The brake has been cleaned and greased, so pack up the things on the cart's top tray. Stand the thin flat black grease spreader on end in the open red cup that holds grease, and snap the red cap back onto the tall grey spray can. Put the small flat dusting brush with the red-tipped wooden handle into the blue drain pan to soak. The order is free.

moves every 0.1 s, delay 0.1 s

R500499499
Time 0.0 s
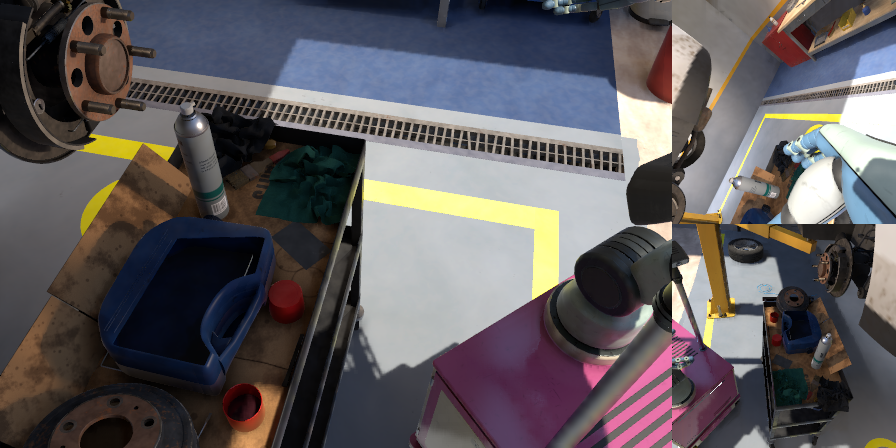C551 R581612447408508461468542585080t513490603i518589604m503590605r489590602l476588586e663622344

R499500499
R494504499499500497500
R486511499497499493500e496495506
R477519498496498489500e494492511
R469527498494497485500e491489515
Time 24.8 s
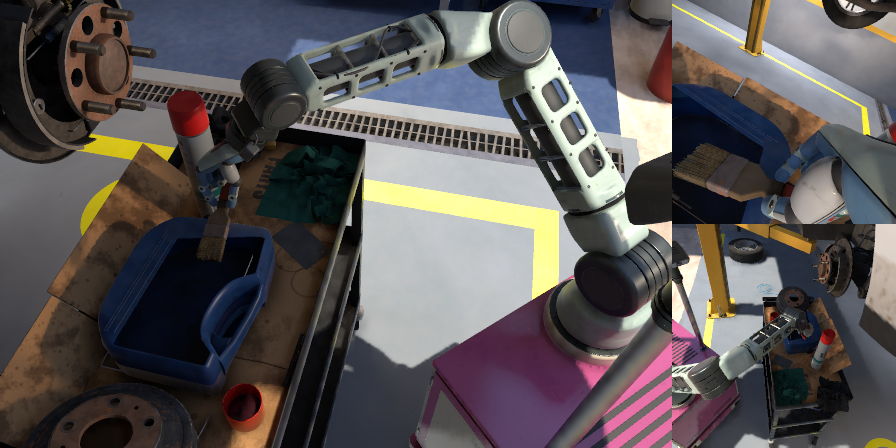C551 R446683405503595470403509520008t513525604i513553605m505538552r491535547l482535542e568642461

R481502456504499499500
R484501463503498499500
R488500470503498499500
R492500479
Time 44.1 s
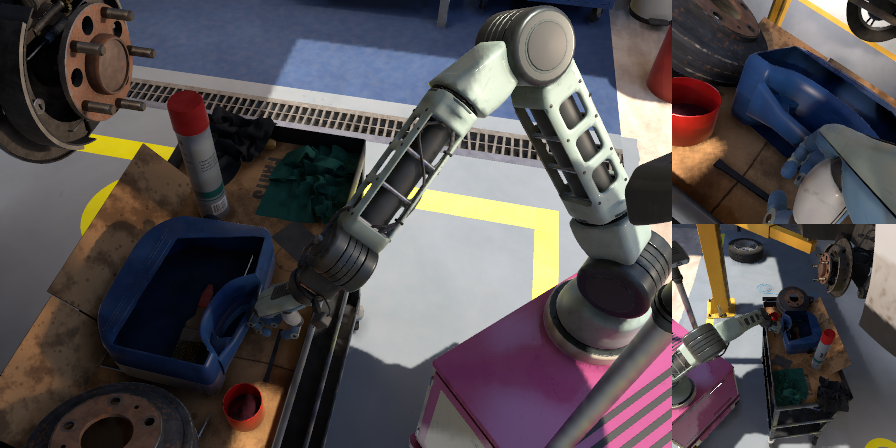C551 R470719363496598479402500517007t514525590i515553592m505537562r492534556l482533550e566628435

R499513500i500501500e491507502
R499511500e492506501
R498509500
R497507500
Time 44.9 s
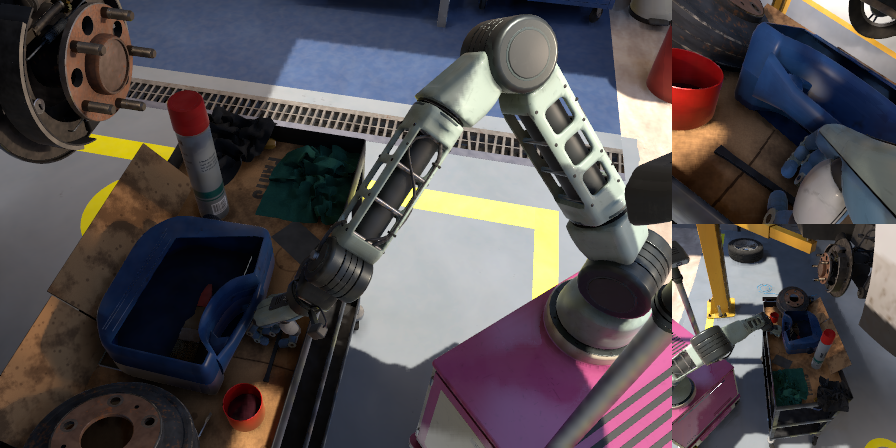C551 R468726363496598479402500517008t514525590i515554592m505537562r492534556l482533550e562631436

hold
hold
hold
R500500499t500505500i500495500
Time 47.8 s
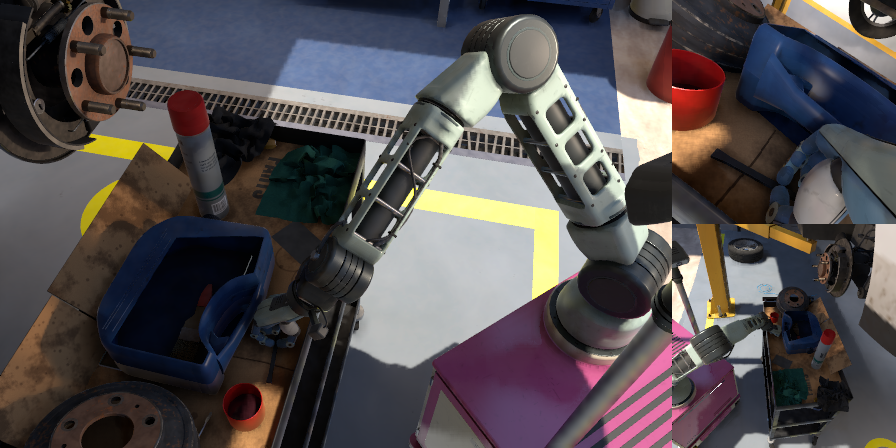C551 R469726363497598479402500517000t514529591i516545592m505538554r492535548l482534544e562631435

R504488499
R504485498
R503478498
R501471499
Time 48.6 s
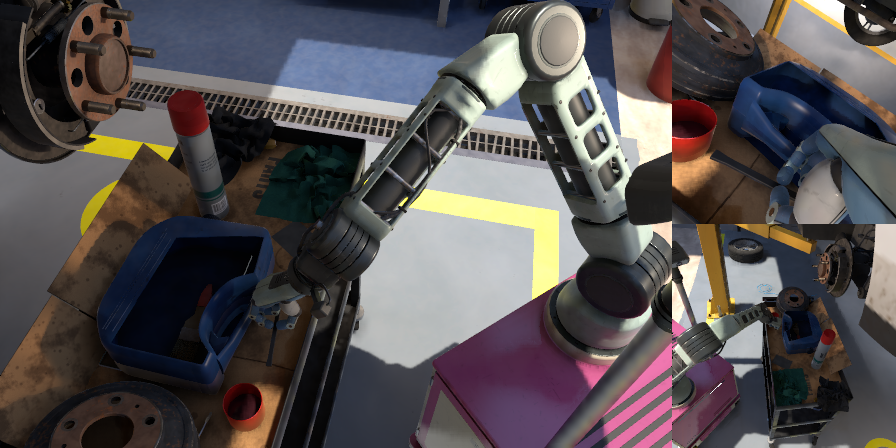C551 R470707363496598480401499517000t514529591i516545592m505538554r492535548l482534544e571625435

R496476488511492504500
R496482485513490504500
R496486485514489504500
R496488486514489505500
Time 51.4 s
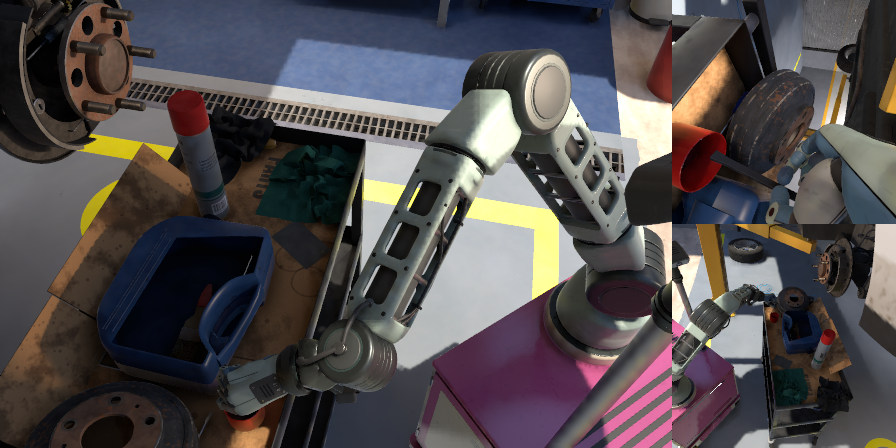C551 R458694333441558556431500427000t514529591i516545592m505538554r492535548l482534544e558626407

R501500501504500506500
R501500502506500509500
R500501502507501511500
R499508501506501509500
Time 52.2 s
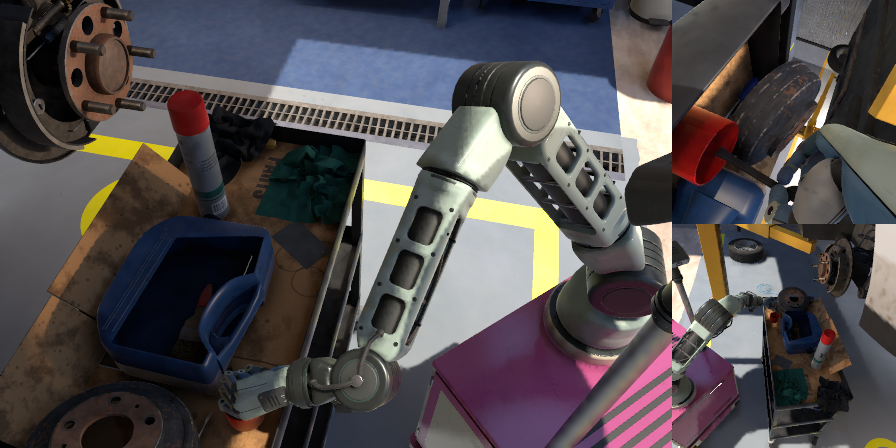C551 R457701336432540562431496427000t515529591i516545592m505538554r492535548l482535544e553630404

R497511503500500500500
R496509504
R496507504
R498505502
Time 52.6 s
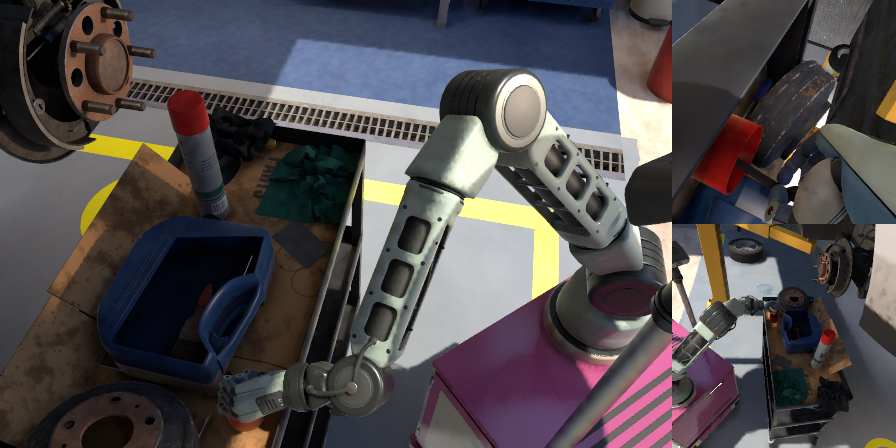C551 R455705337432540562431496427000t515529591i516545592m505538554r492535548l482535544e550632405

R500503501t500504498i501497498
R501501500t500501499i500499499
Rt500499500i500501500
Rt500497500i499502500
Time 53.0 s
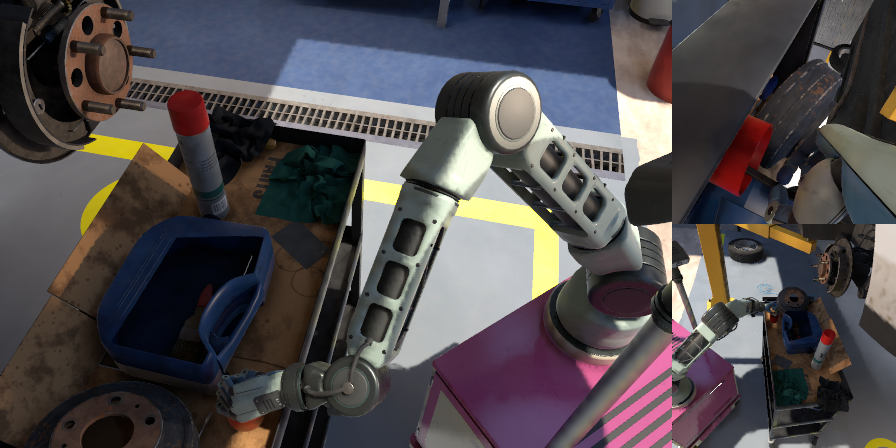C551 R454707338432540562431496427000t515529591i516545592m505538554r492535548l482535544e549633405

Rt500496500i499504500
Rt500492501i499510500m500499503r500500502l500499502
Rt499496500m500500503l500499503
Rm500500505r500499505l501498504
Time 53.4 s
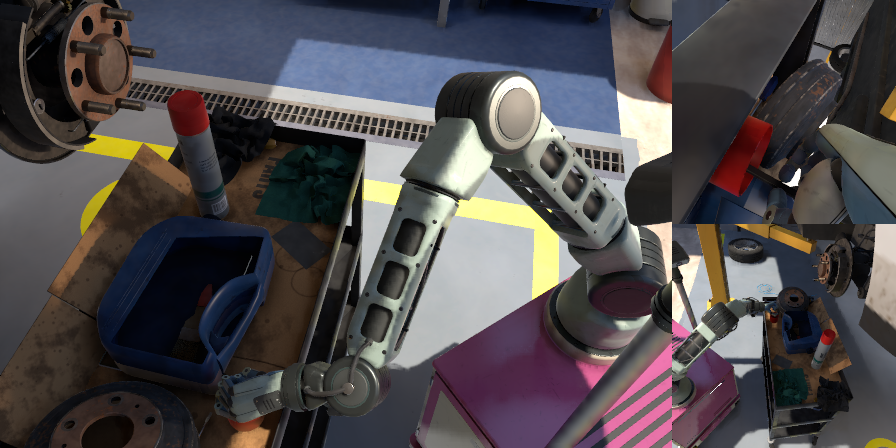C551 R454707338432540562431496427006t515525591i515550592m505537555r492535549l482535544e549633405

Rm500500505
Rr499500503l500499503
Ri500500499m500499503r500500502
hold
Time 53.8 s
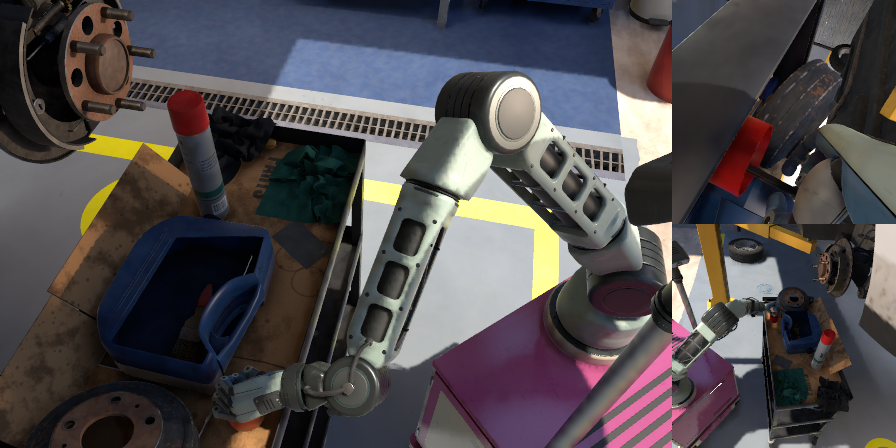C551 R454707338432540562431496427011t514523591i515556592m505537561r492534553l482533548e549633405

Rm500500501
R502499499t500496500i499504500r500499501
R507495494t499495500i499505500
R514491488
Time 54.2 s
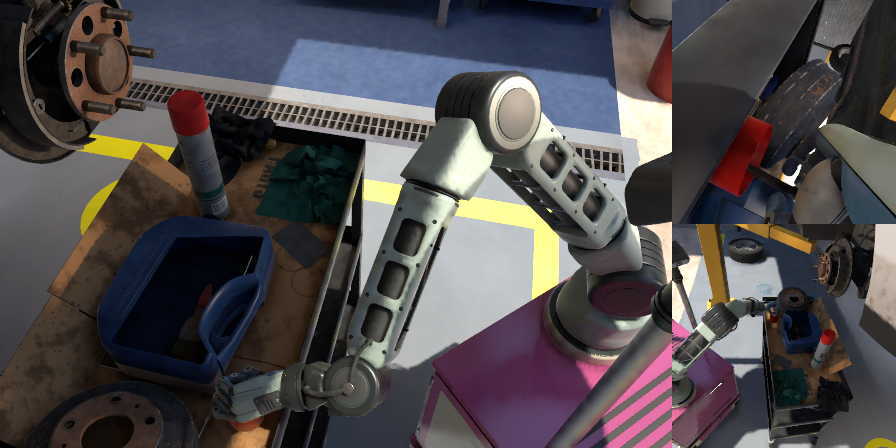C551 R454707338432540562431496427012t514522590i515557591m505537562r492534555l482533550e549633405

R518488486t500498500
R518486486t500496500i500504500
R519481488t499489502i499512503
R521475491t499485509i499518512
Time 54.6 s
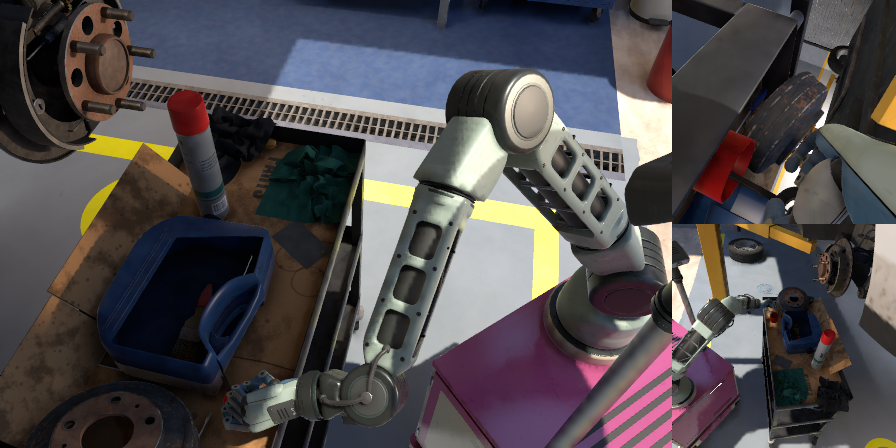C551 R461703332432540562431496427019t514517590i514562591m505537563r492533555l482533550e553629402

R523467493t499483512i499521512
R525461495t502481509i500514507e532478500
R526459495t501488504e534479501
R527459494t500494501i501503500
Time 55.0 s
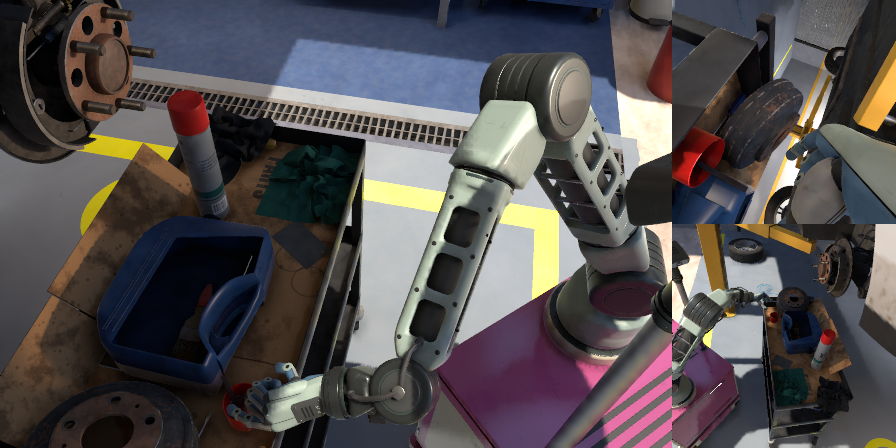C551 R470690329432540562431496427052t513497603i512586604m505537563r492533555l482533550e564621401

R524463495t498497500i500502500
R520468496
R515476497t500499500
R511483497
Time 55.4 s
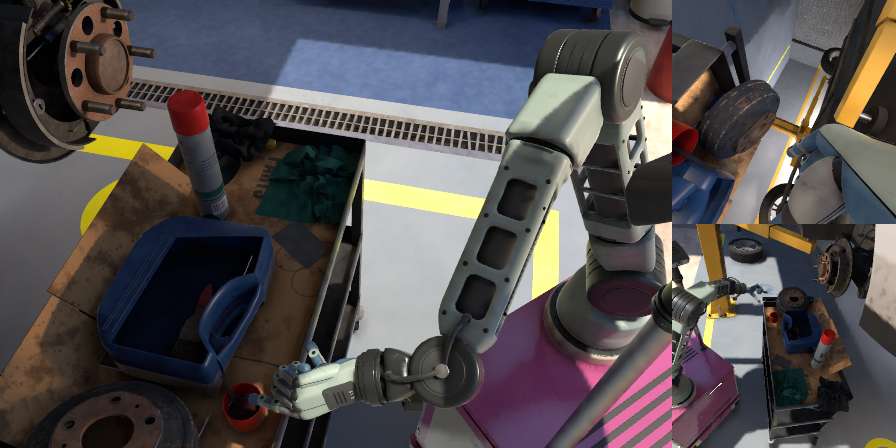C551 R480674327432540562431496427060t512489603i513588604m505537563r492533555l482533550e579613400

R506491498
R503496500
hold
hold
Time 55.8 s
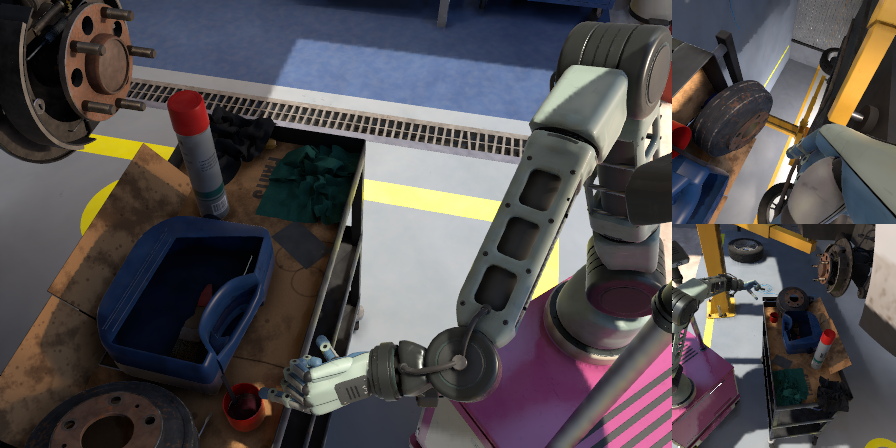C551 R483670326432540562431496427060t513489603i513587604m505537563r492533555l482533550e584611399

hold
hold
hold
R500500500
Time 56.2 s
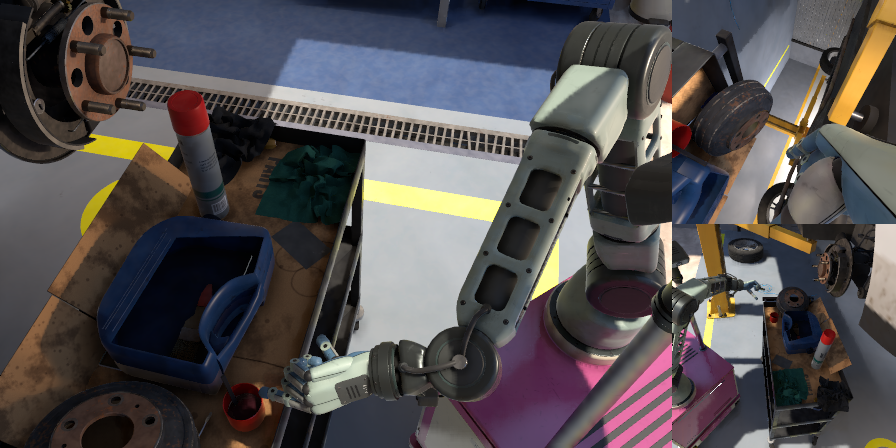C551 R483670326432540562431496427060t513489603i513587604m505537563r492533555l482533550e584611399

hold
hold
hold
hold
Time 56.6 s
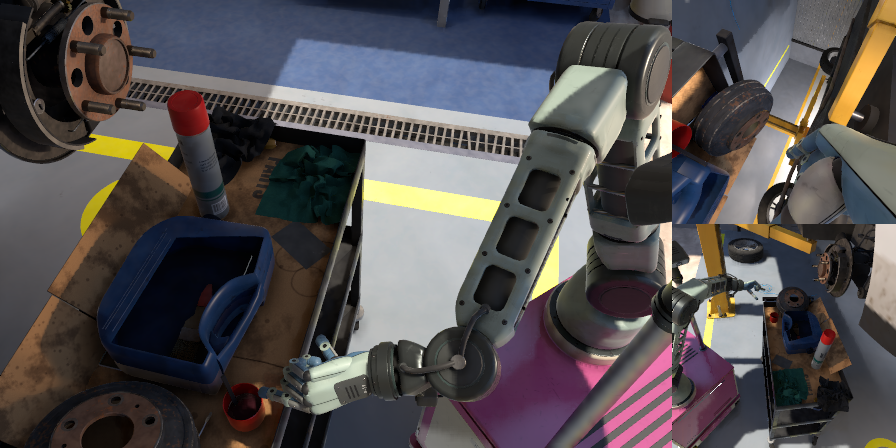C551 R482670327432540562431496427060t513489603i513587604m505537563r492533555l482533550e584611399

hold
hold
hold
hold
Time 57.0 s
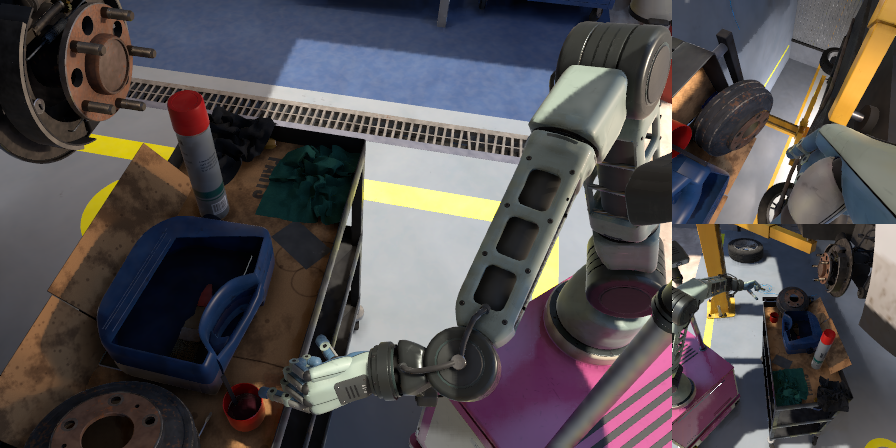C551 R482670327432540562431496427060t513489603i513587604m505537563r492533555l482533550e584611399

hold
hold
hold
hold
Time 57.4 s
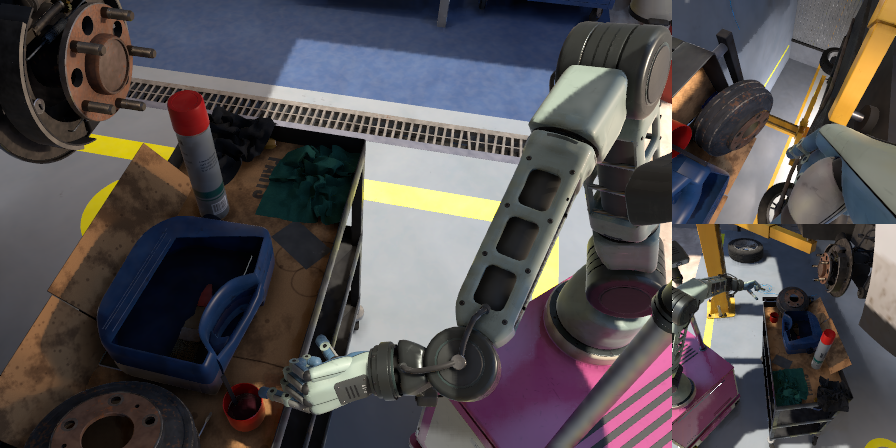C551 R482670327432540562431496427060t513489603i513587604m505537563r492533555l482533550e584611399

hold
hold
hold
hold
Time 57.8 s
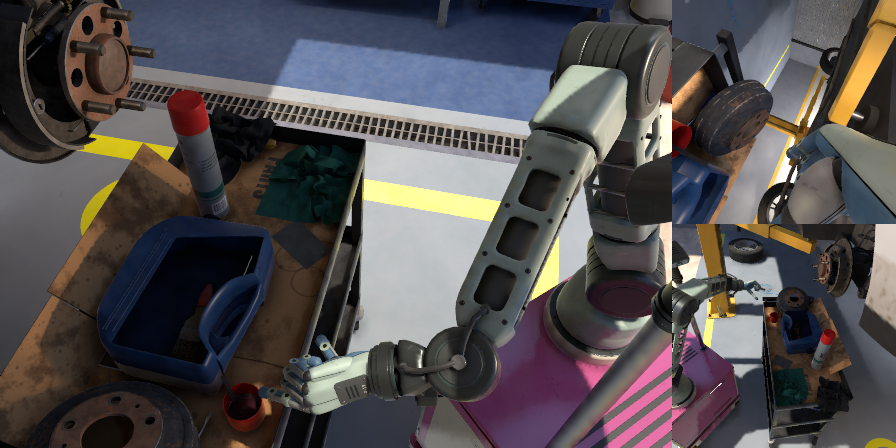C551 R482670327432540562431496427060t513489603i513587604m505537563r492533555l482533550e584611399

hold
hold
hold
hold
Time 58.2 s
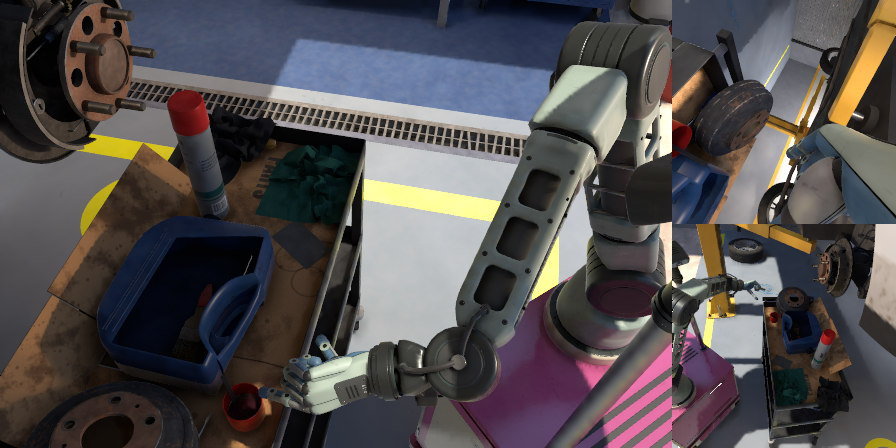C551 R482670327432540562431496427060t513489603i513587604m505537563r492533555l482533550e584611399

hold
hold
hold
hold
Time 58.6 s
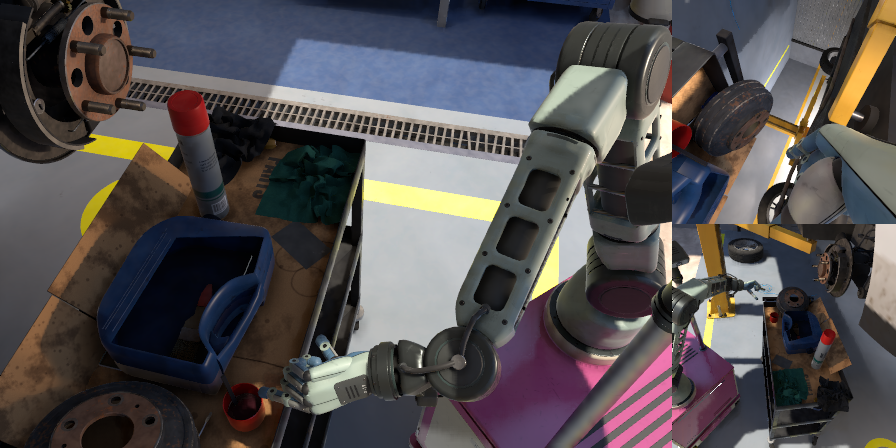C551 R482670327432540562431496427060t513489603i513587604m505537563r492533555l482533550e584611399

hold
hold
hold
hold
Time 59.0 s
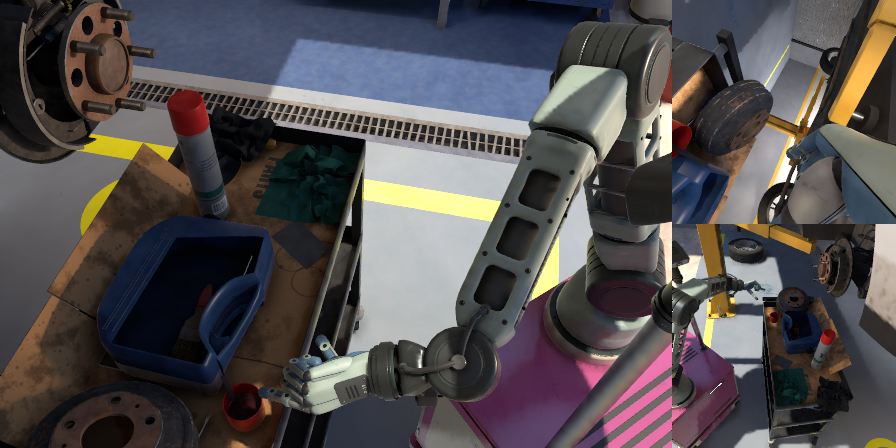C551 R482670327432540562431496427060t513489603i513587604m505537563r492533555l482533550e584611399

hold
hold
hold
hold
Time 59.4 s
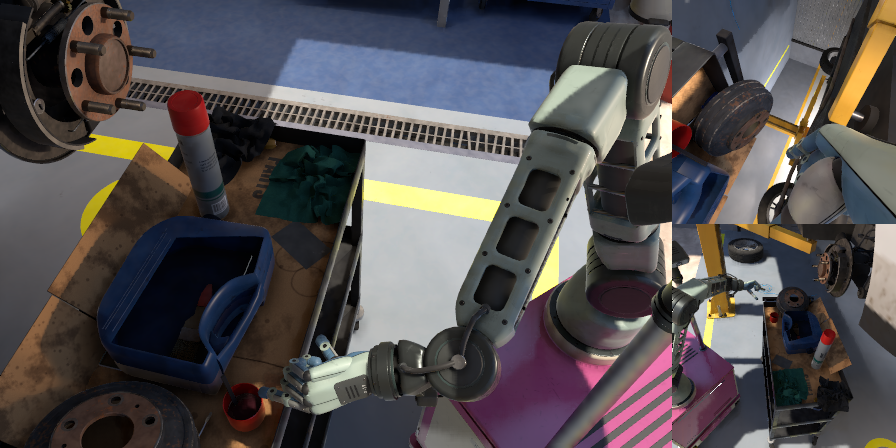C551 R482670327432540562431496427060t513489603i513587604m505537563r492533555l482533550e584611399

hold
hold
hold
hold
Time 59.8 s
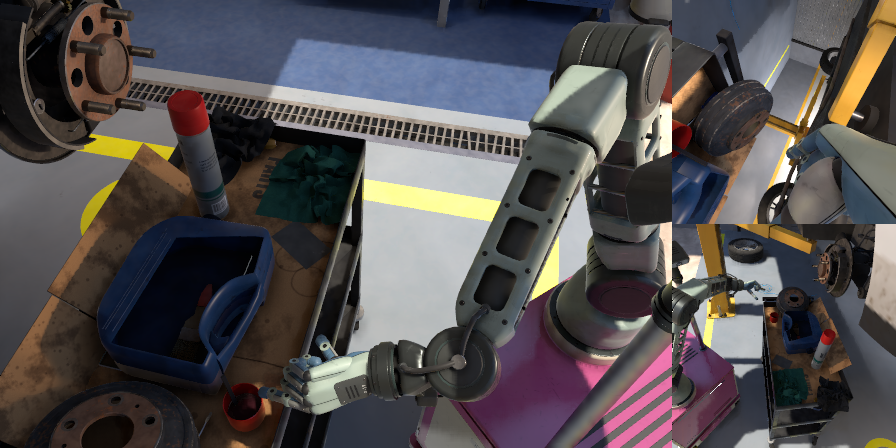C551 R482670327432540562431496427060t513489603i513587604m505537563r492533555l482533550e584611399

hold
hold
hold
hold
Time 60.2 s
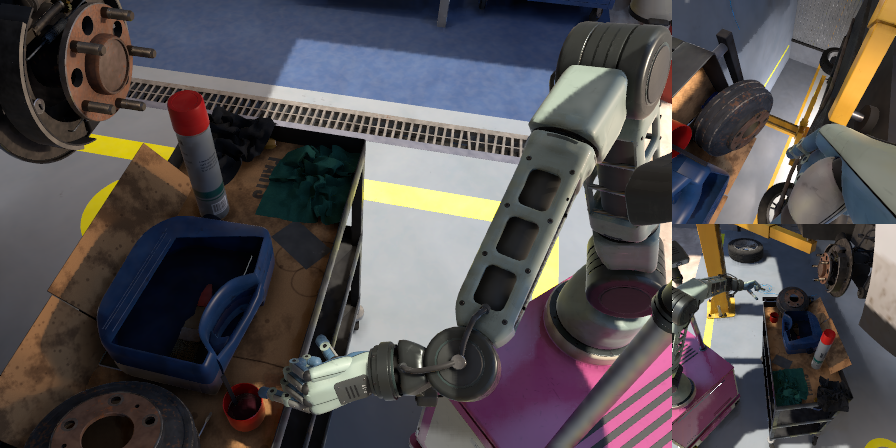C551 R482670327432540562431496427060t513489603i513587604m505537563r492533555l482533550e584611399

hold
hold
hold
hold
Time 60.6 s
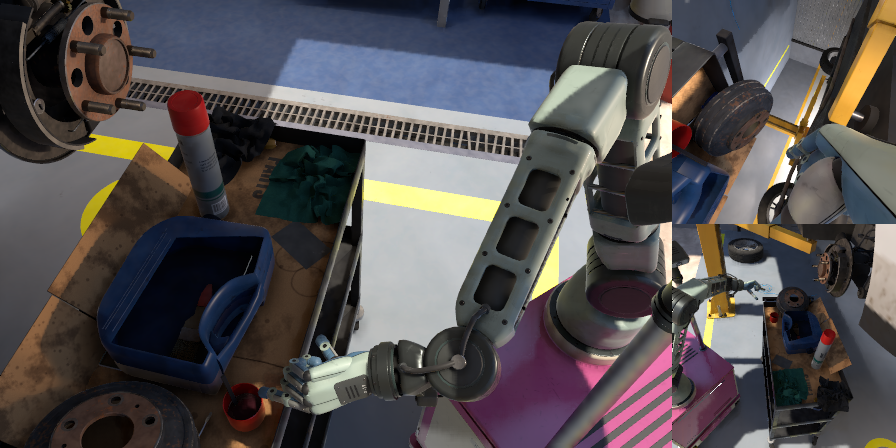C551 R482670327432540562431496427060t513489603i513587604m505537563r492533555l482533550e584611399

hold
hold
hold
hold
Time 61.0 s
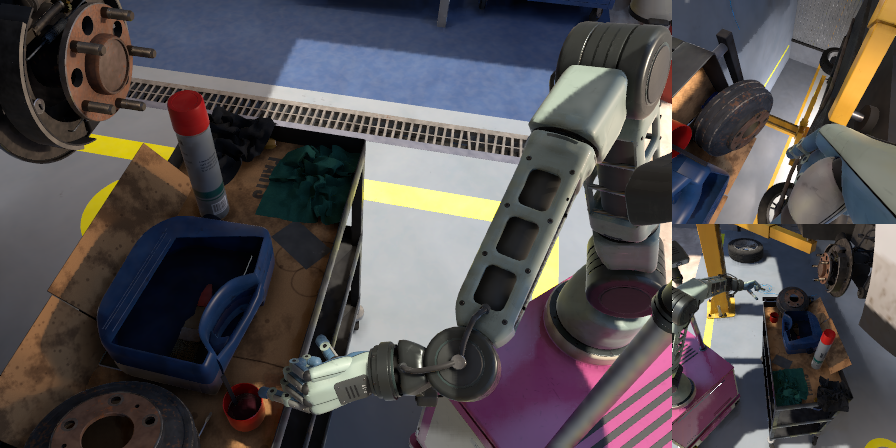C551 R482670327432540562431496427060t513489603i513587604m505537563r492533555l482533550e584611399

hold
hold
hold
hold
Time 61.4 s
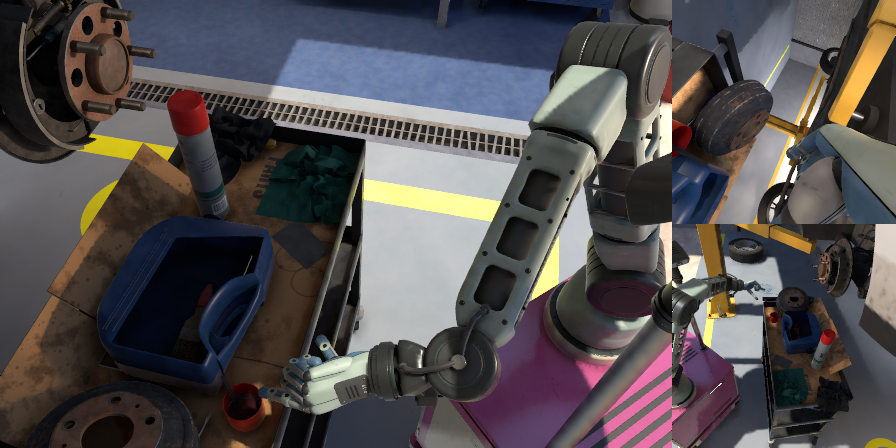C551 R482670327432540562431496427060t513489603i513587604m505537563r492533555l482533550e584611399

hold
hold
hold
hold
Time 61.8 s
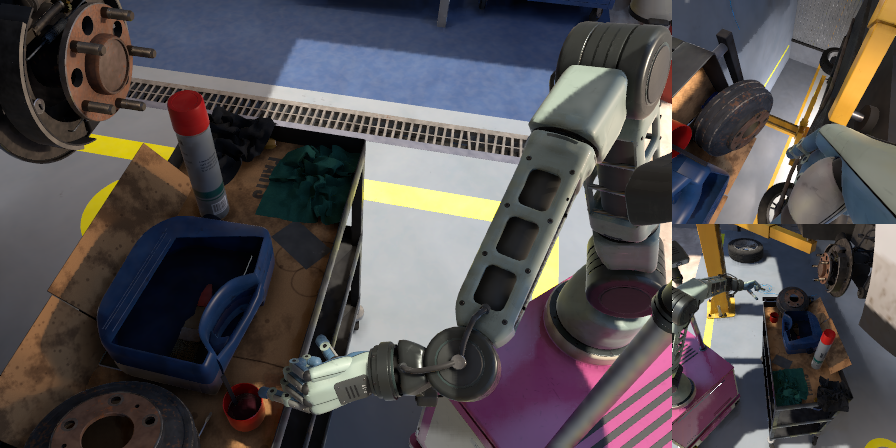C551 R482670327432540562431496427060t513489603i513587604m505537563r492533555l482533550e584611399

hold
hold
hold
hold
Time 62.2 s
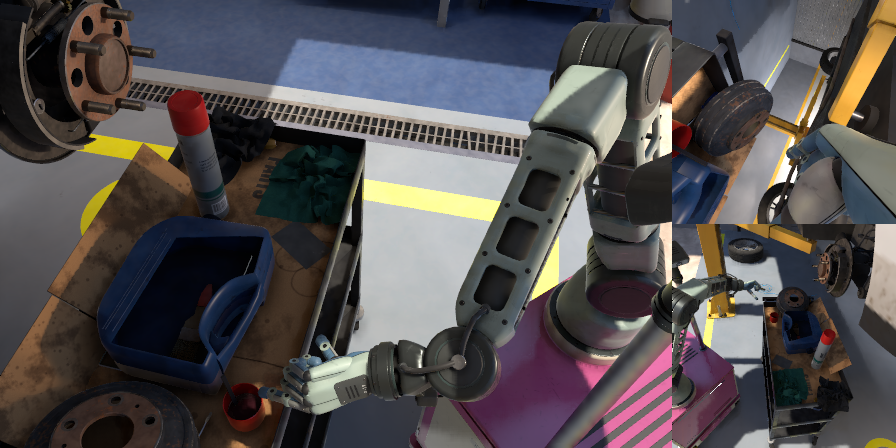C551 R482670327432540562431496427060t513489603i513587604m505537563r492533555l482533550e584611399

hold
hold
hold
hold
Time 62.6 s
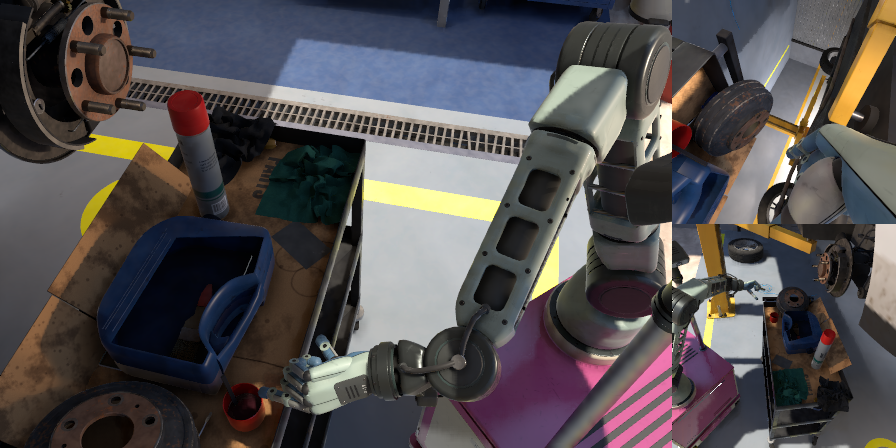C551 R482670327432540562431496427060t513489603i513587604m505537563r492533555l482533550e584611399

hold
hold
hold
hold
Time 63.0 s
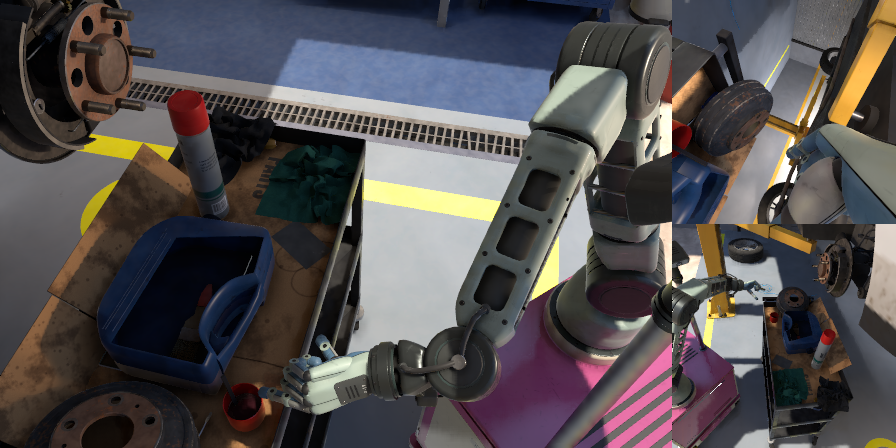C551 R482670327432540562431496427060t513489603i513587604m505537563r492533555l482533550e584611399

hold
hold
hold
hold
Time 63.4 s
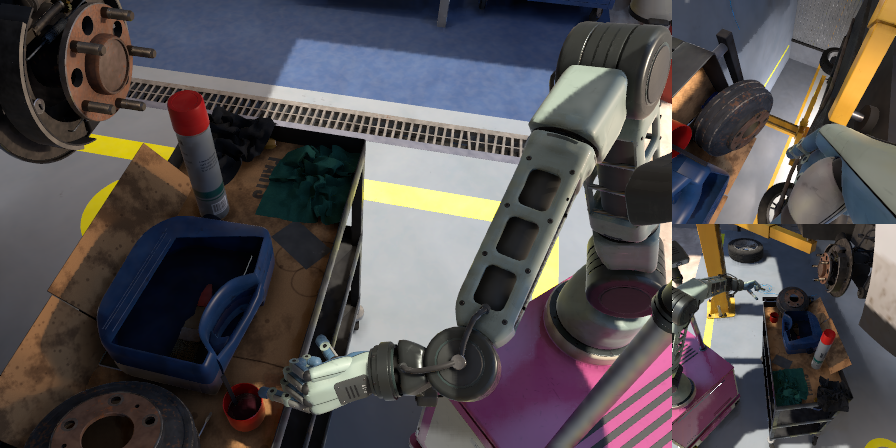C551 R482670327432540562431496427060t513489603i513587604m505537563r492533555l482533550e584611399

hold
hold
hold
hold
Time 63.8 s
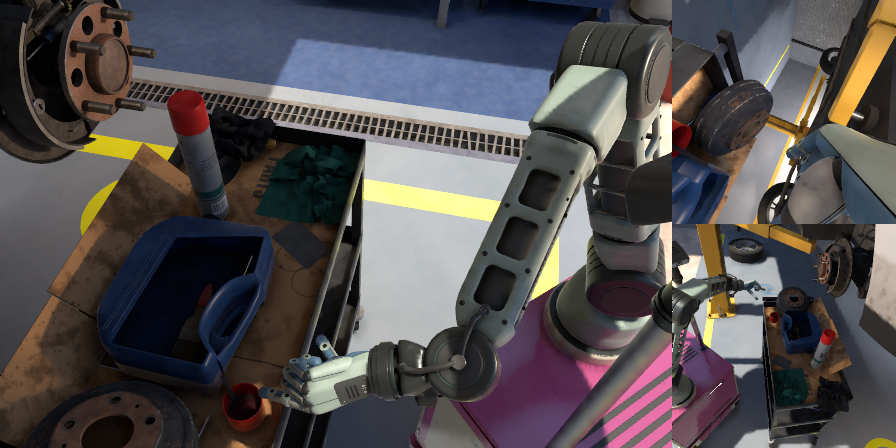C551 R482670327432540562431496427060t513489603i513587604m505537563r492533555l482533550e584611399

hold
hold
hold
hold
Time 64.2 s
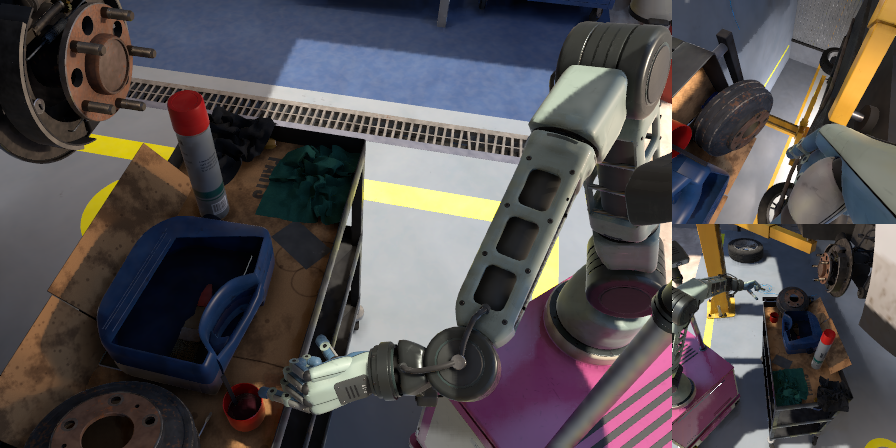C551 R482670327432540562431496427060t513489603i513587604m505537563r492533555l482533550e584611399

hold
hold
hold
hold
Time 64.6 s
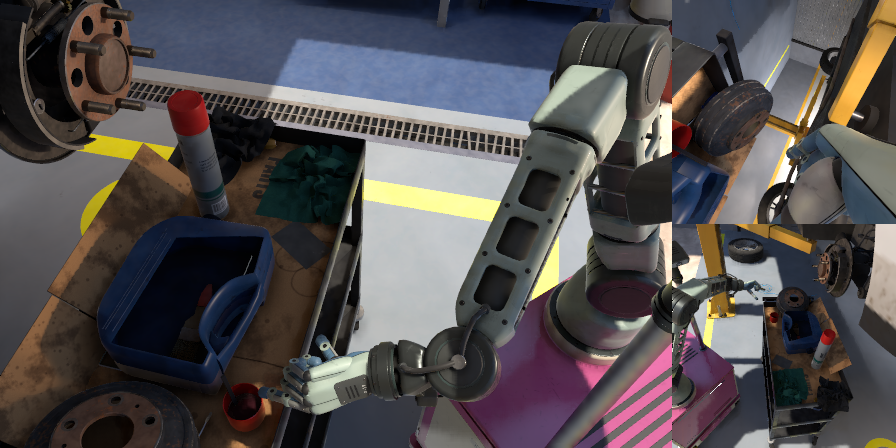C551 R482670327432540562431496427060t513489603i513587604m505537563r492533555l482533550e584611399

hold
hold
hold
hold
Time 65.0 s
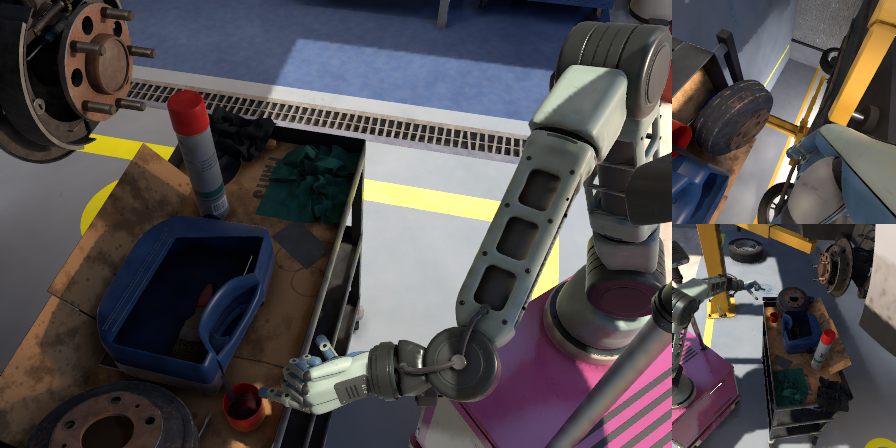C551 R482670327432540562431496427060t513489603i513587604m505537563r492533555l482533550e584611399

hold
hold
hold
hold
